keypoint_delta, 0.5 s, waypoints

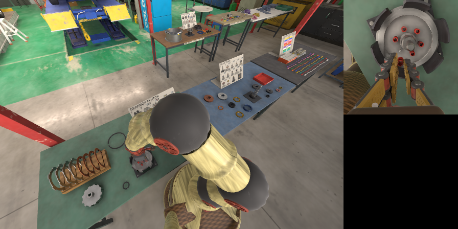R -182 808 217, 1 100 1, -24 -1 97, 11. Base. Camera 928, 0 81 59, 100 0 0

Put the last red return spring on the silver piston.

R500532500497500510503500490 B500500500
